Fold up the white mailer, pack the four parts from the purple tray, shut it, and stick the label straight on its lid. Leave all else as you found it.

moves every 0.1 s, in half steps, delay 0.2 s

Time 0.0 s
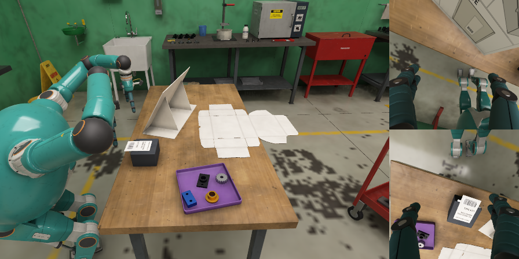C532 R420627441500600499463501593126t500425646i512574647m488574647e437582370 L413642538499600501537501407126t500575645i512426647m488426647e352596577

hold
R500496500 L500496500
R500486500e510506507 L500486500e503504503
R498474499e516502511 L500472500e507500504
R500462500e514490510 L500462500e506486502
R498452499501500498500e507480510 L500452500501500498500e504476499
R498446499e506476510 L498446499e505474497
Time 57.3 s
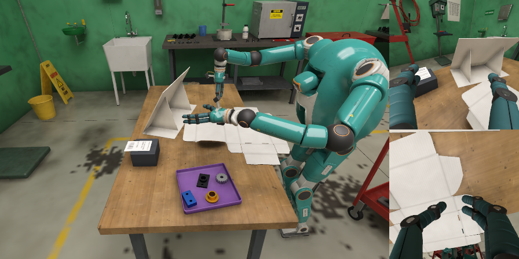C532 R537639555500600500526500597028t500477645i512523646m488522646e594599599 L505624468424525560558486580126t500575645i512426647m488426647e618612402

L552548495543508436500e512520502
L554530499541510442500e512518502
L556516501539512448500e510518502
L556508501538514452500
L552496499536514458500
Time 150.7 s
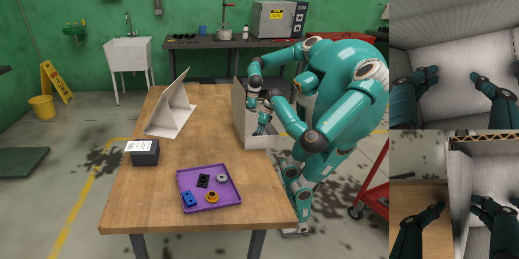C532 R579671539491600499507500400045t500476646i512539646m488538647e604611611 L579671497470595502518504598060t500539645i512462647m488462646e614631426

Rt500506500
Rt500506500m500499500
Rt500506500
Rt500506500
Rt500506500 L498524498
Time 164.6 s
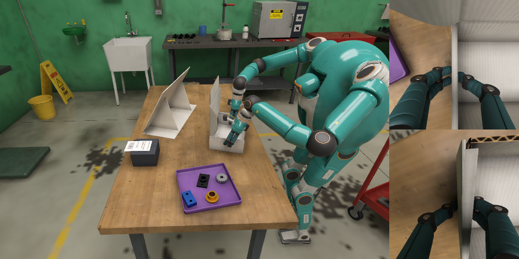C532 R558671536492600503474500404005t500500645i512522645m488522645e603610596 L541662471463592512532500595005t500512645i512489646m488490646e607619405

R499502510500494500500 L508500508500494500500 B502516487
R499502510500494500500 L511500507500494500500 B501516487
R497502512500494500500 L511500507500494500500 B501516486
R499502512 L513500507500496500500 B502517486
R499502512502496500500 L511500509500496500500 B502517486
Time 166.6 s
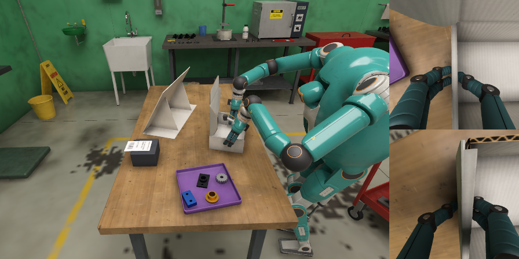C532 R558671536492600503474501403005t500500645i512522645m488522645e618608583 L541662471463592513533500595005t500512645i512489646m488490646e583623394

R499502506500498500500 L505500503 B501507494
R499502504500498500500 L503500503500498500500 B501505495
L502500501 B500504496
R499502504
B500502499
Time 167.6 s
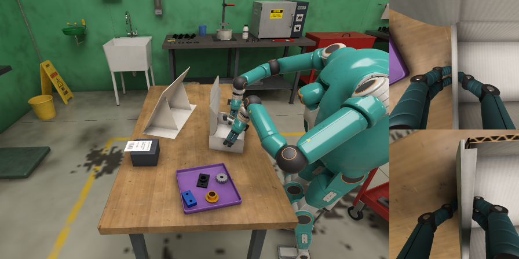C532 R558671536492600503473500404005t500500645i512522645m488522645e620607581 L541662471463592513533500594005t500512645i512489646m488490646e580624393

Rt500499500i500499500m500499500 Lt500501500i500501500m500501500
Rt500498500i500502500m500501500 Lt500502500i500498500m500498500
Rt500497500i500503500m500503500 Lt500503500i500497500m500497500
Rt500497500i500504500m500504500 Lt500503500i500496500m500496500
Rt500488500i500508500m500509500 Lt500507500i500492500m500491500
Rt500474500i500517501m500517501 Lt500515500i500485500m500483500
Ri500516501m500516501 Lt500522500i500478500m500477500
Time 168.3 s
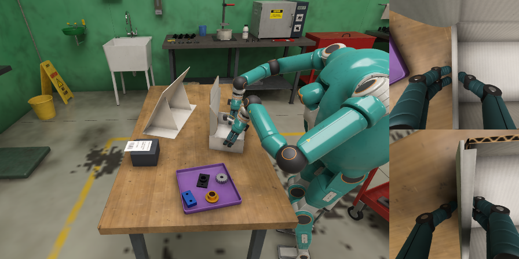C532 R558671536492600503473501404012t500496645i512526645m488526645e620607581 L541662471463592513533500594013t500516645i512486647m488487646e580624393

Rt500479500i500510501m500509501 Lt500526500i500474500m500474500
Ri500502500m500501500 Lt500525500i500473500m500473500
Ri500497500m500496500 Lm500481500
Ri500495500m500494500
Ri500494500m500493500
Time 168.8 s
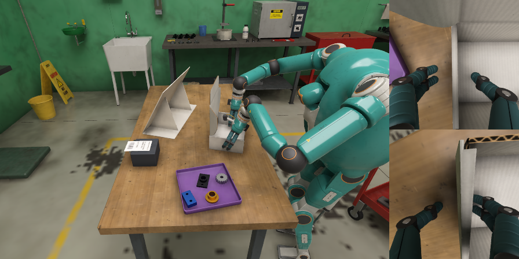C532 R558671536492600503473501404056t500467645i512541646m488541647e620607581 L541662471463592513533500594078t500548646i512453647m488454647e580624393

Ri500494500
hold
hold
hold
hold
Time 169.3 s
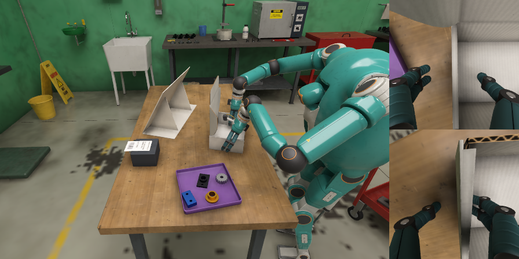C532 R558671536492600503473501404050t500466645i512533646m488533647e620607581 L541662471463592513533500594089t500554646i512447647m488447647e580624393

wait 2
R500476500 L500476500
R500432500 L500434500
R501398502498502499500 L499416498500510500500
R503396503497506497500 L502434493498524499500
R506416507494514491500 L503460489497532497500
R507446511488522487500 L503476487497536497500
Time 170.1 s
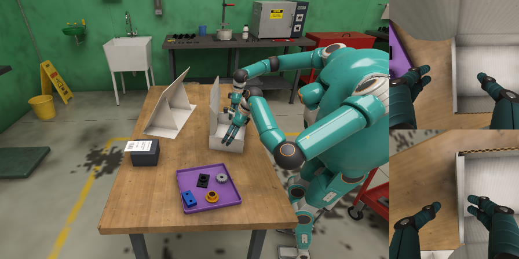C532 R558656536492600502472500404050t500466645i512533646m488533647e618599583 L541649471464592515538500592089t500554646i512447647m488447647e576618392

R507470513483528484500 L503484487497538497500e497474472
R508482514483530484500 L503488489497538497500
R508486516483532484500 L503490489497536497500
R510490516483532484500 L503492489497536497500
R510490514483530484500 L501492487497536497500
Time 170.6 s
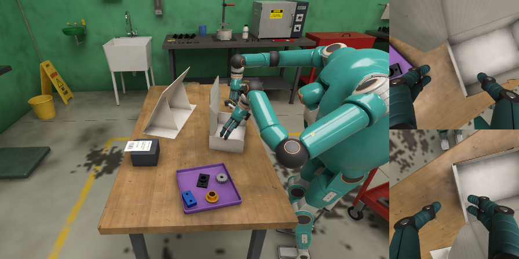C532 R560644539504599490450493413050t500466645i512533646m488533647e619597585 L542643468473594522567502574089t500554646i512447647m488447647e576612386

R508492514483530484500 L501494489497538497500
R508492514483532484500 L503494489498538499500
R510492516483532484500 L503494487496538499500
R510492516485530483500 L501494487495536497500
R508492516483530484500 L501494487495536497500
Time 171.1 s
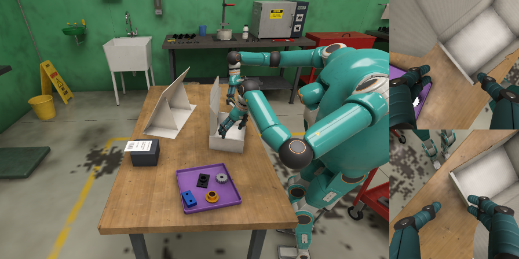C532 R563642542513595472426490434050t500466645i512533646m488533647e623598588 L543642465484595527588502547089t500554646i512447647m488447647e576609381

R508492514481530484500 L501494487498536499500
R506492515481530484500 L500494485498538499500
R505490517482532486500 L500494485496538499500
R503490518482532488500e525502518 L498496486494536500500
R501490518481530491500 L498496484494536500500
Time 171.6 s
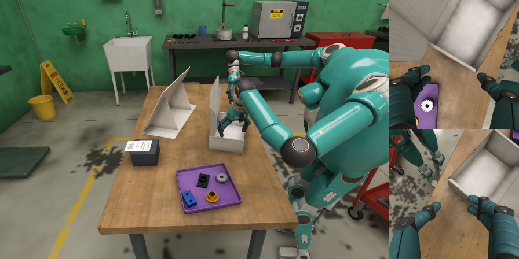C532 R565639546515587453409494459050t500466645i512533646m488533647e628600592 L544640461495596528599502514089t500554646i512447647m488447647e575605379

R497488519479532491500 L497496482496538501500
R491486521478532494500 L497496482496538501500
R485484523477530498500 L495496481494536502500
R481484524478530502500 L493496483492536502500
R479484524478532504500 L495498481492536502500
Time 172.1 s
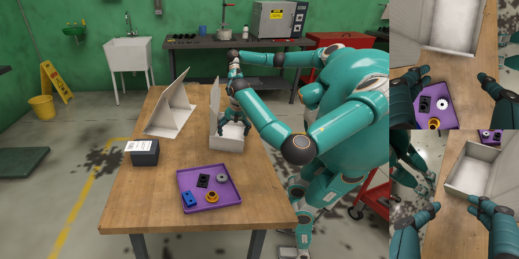C532 R564635551505576435401496488050t500466645i512533646m488533647e635602596 L543639456503597523598502480089t500554646i512447647m488447647e574602379

R478484526478532504500 L495498481495538503500
R478484525478532504500 L495498481495536503500
R477482523476532502500 L492496479494536502500
R479482522476530504500 L492496479494536502500
R479484524478530504500 L492496479495536503500
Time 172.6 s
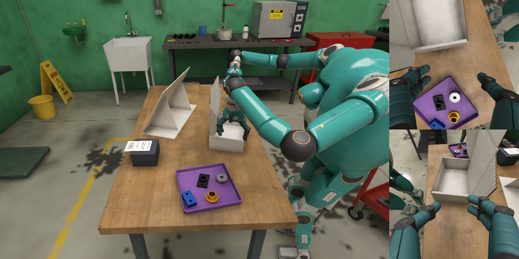C532 R557631557481561423402494519050t500466645i512533646m488533647e642606598 L542638451507599516585502448089t500554646i512447647m488447647e573599379

R479484524478532504500 L492496479495538503500e497480495
R479482524476532504500e531514506 L488496476495538503500e496464491
R479484522476532504500 L483494475495536503500e498466492
R484486517482524503500 L478492471497536503500e500476494
R492496508 L470494466497536503500
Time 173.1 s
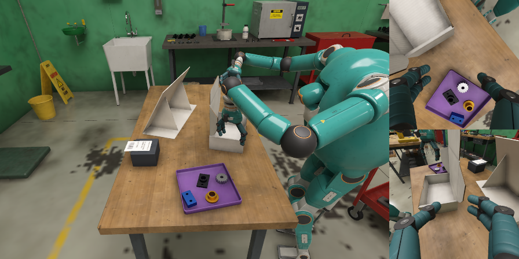C532 R551625563456542421412498547050t500466645i512533646m488533647e651610600 L539637445508599508562501422089t500554646i512447647m488447647e573593378

R496498501498502501500 L461492461497536505500
L456488458499538504500
L456488458499538504500
L456490458499536504500
L455490456500536506500
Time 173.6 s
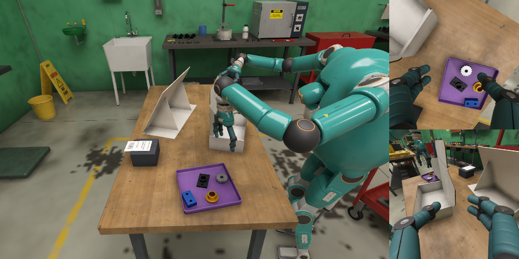C532 R549624564450537422416500554050t500466645i512533646m488533647e651611600 L529634435507600503532501405089t500554646i512447647m488447647e573589376

L453488456500538506500
L453488456499538504500
L455490456499538504500
L456490458500538506500
L454488458500538506500
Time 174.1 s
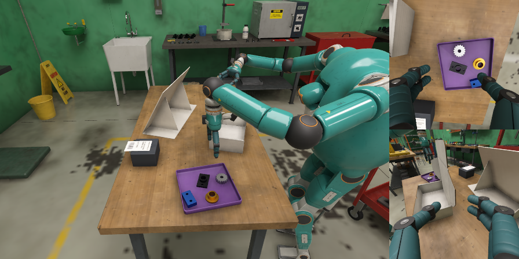C532 R549624564450538422416500554050t500466645i512533646m488533647e651611600 L517632423503600501498501400089t500554646i512447647m488447647e572585376

L464492466499528504500
L481496484499514502500
hold
hold
hold
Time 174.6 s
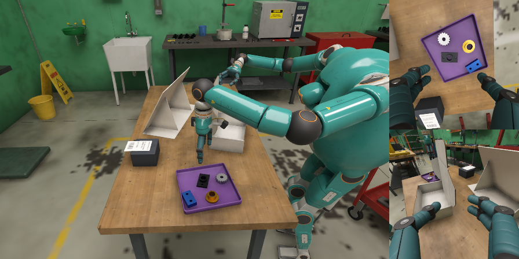C532 R549624564450538422416500554050t500466645i512533646m488533647e651611600 L508630415500600500474500403089t500554646i512447647m488447647e572583377

hold
hold
R502500499
hold
hold
R499500498
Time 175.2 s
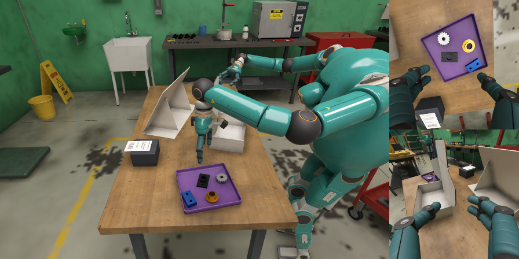C532 R549624564450538422416500554050t500466645i512533646m488533647e652611600 L508630415500600500474500403089t500554646i512447647m488447647e572583377

hold
L504504501500498500500t500493500i500504500m500504500
L520530507500484500500
L538558513500470500500i500505500m500504500
L547570514500464500500t500499500i500505500m500504500
L547570514500462500500m500504500
L548572516500462500500t500500499i500503500
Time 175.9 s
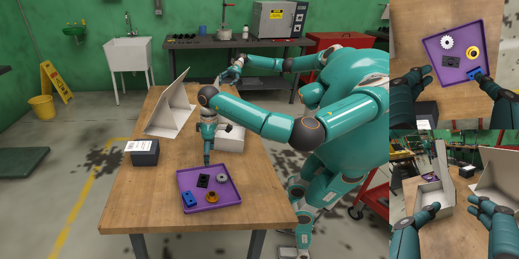C532 R549624564450538422416500554050t500466645i512533646m488533647e652611600 L515640417500600500492500400078t500547646i512452647m488451647e575589373

L548572516500464500500t500502500i500501500m500501500e517530479
L543568513500468500500t500497500i500504500m500504500e514526484
L534564512500474500500t500499500i500501500m500501500
L519556508500484500500t500494500i500505500m500505500
L509554502t500499500i500499500m500499500
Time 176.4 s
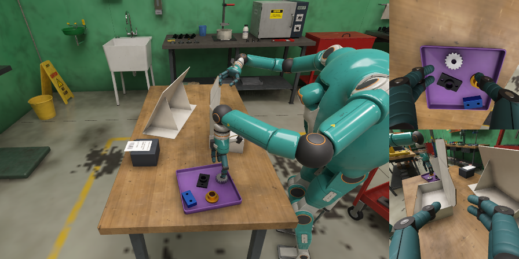C532 R549624564450538422416500554050t500466645i512533646m488533647e652611600 L527658421499600500523500403074t500547646i512456647m488456647e579597368

L502546499
L500534500t500502500
L500518500
hold
hold
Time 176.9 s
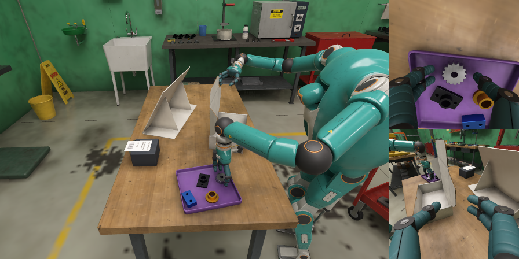C532 R549624564450538422416500554050t500466645i512533646m488533647e652611600 L528669421500600500526500403073t500546646i512455647m488455647e580602369

L500500500
L500504500
L500508500
L500510500
L500510500
L500510500
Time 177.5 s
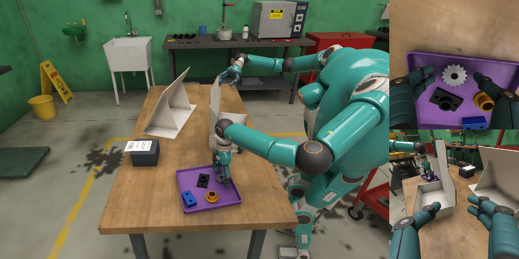C532 R549624564450538422416500554050t500466645i512533646m488533647e652611600 L528670421500600500526500403074t500546646i512455647m488455647e580603369

L500508500
L500500500
hold
hold
hold
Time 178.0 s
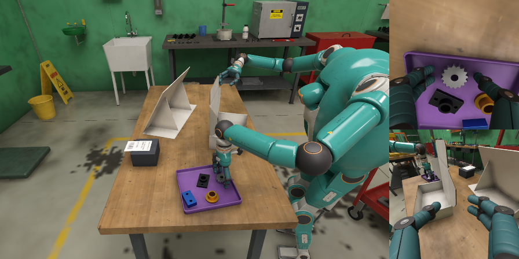C532 R549624564450538422416500554050t500466645i512533646m488533647e652611600 L528671422500600500526500403074t500546646i512455647m488455647e581604369

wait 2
L500496500t500497500i500503500m500503500
L500494500t500495500i500505500m500505500
hold
L500498500t500495500i500505500m500505500
Lt500495500i500505500m500505500
Lt500495500i500505500m500505500
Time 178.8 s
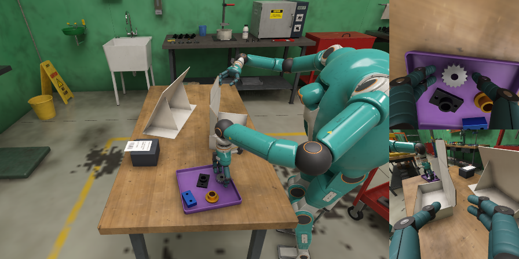C532 R549624564450538422416500554050t500466645i512533646m488533647e652611600 L528670421500600500526500403065t500542646i512459647m488459647e580603369

Lt500495500i500505500m500505500
Lt500495500i500505500m500505500
Lt500495500i500505500m500505500
Lt500495500i500505500m500505500
Lt500495500i500505500m500505500
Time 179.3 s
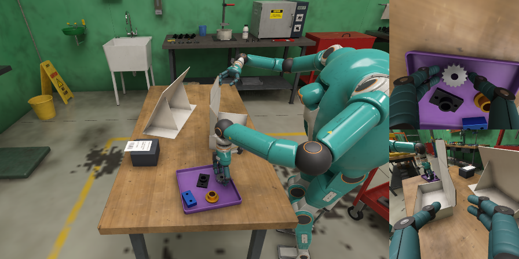C532 R549624564450538422416500554050t500466645i512533646m488533647e652611600 L528670421500600500526500403051t500534646i512466647m488466647e580603369

Lt500501500i500505500m500505500
Lt500502500i500505500m500505500
Lt500495499i500502499m500503499
Lt500488498i500504499m500505499
Lt500483496i500507498m500507498
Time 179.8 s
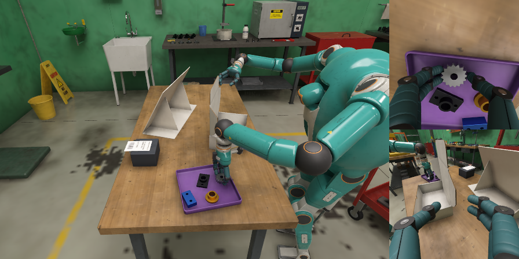C532 R549624564450538422416500554050t500466645i512533646m488533647e652611600 L528670422500600500526500403044t500533646i512472647m488472647e580603369

L500498500i500509498m500509498
L500480500t500485496i500511497m500511497
L500454500t500486496
L499424504502498499500
L503406512
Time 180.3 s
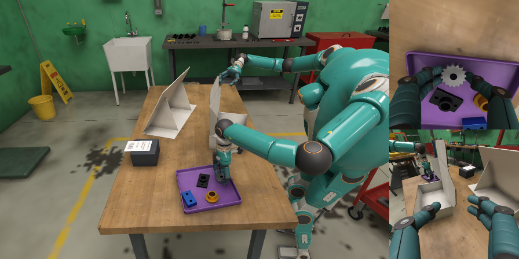C532 R549624564450538422416500554050t500466645i512533646m488533647e652611600 L528668421500600500525500403041t500529645i512472647m488471647e580601368

L512416538500502500500
L523442571500506500500
L530464591499508498500
L532472597499508498500
L534480598500508500500
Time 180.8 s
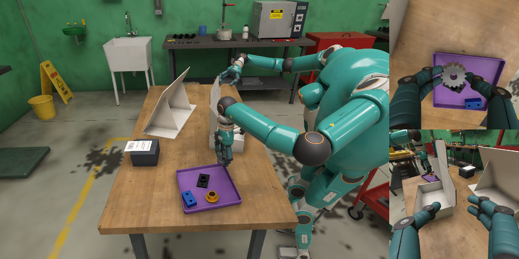C532 R549624564450538422416500554050t500466645i512533646m488533647e652611600 L532649432500600500524500403041t500530645i512472646m488471647e575596374

L534486598500506500500
L536494598500506500500
L536498598500508500500
L538500597502508499500
L538500597502508499500
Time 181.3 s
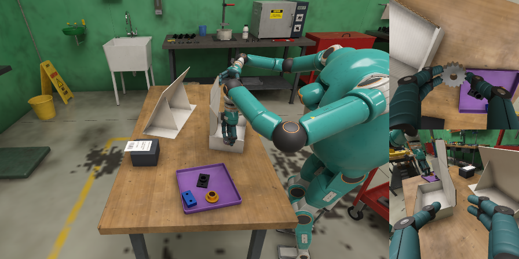C532 R549624564450538422416500554050t500466645i512533646m488533647e652611600 L541645458500600500517500401041t500530645i512472646m488471647e568598392

L538504596500508500500e488502580
L537510594500506500500e492502581
L528524573502504499500
L519540547502504499500
L510552522
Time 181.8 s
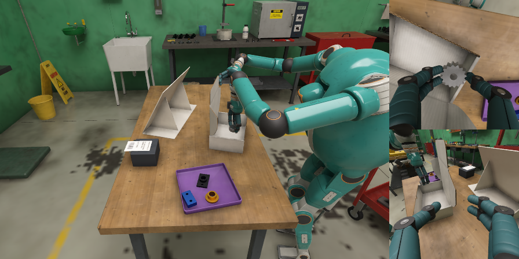C532 R549624564450538422416500554050t500466645i512533646m488533647e652611600 L551647484501600500510500401041t500530645i512472646m488471647e566600413

L504556507
L500556500
L500550500501500502500
L500542500
L500534500
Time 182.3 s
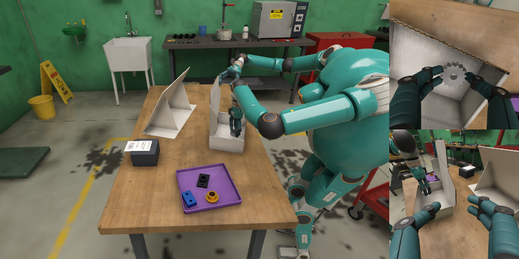C532 R549624564450538422416500554050t500466645i512533646m488533647e652611600 L553661489501600501509500400041t500530645i512472646m488471647e568608415

L500530500
L500528500
L500518500
hold
hold
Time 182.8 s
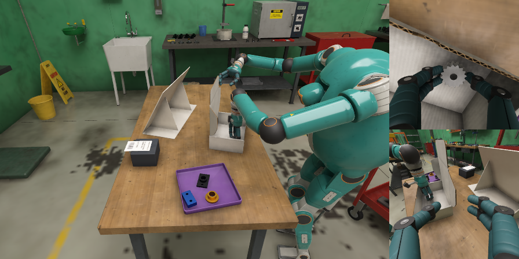C532 R549624564450538422416500554050t500466645i512533646m488533647e652611600 L553670489500600500509500400041t500530645i512472646m488471647e569611416

hold
L500500500t500491498i500506499m500507499
Lt500499500i500501500m500501500
Lt500501500i500499500m500499500
Lt500502500i500498500m500498500
Lt500503500i500496500m500496500
Lt500505500i500495500m500495500
hold
Lm500498500
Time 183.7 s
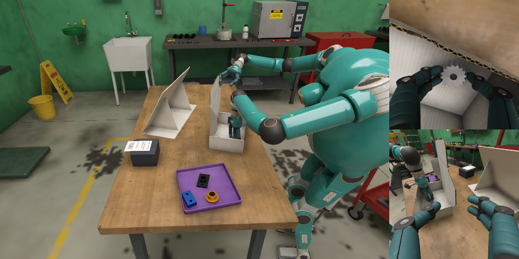C532 R549624564450538422416500554050t500466645i512533646m488533647e652611600 L553670489500600501509501400049t500534646i512468647m488467647e569611416

Lt500501500
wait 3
L500490500
L500466500
L500436500
L499412498
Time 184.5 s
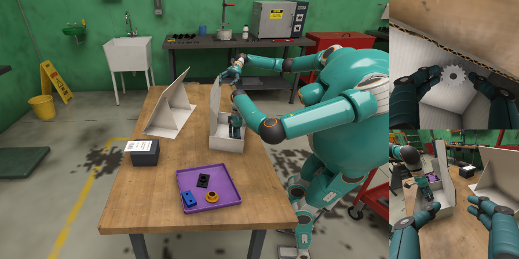C532 R549624564450538422416500554050t500466645i512533646m488533647e652611600 L553667489500600501509501400054t500536646i512465647m488465647e569610415

L497406490500506500500
L489420474500520500500
L482444457498532499500
L480470447499536498500
L480490447500538500500
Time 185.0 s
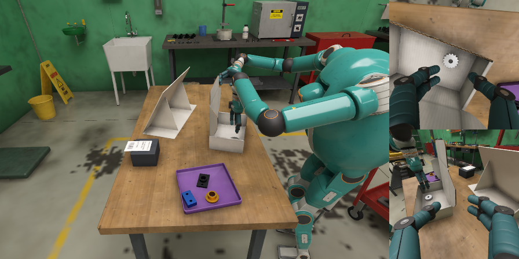C532 R549624564450538422416500554050t500466645i512533646m488533647e652611600 L551647483500600500496500400054t500536646i512465647m488465647e565600411

L479498445500538500500
L479498445500538500500
L478500448500538500500
L478500448500540500500
L480498447500540500500
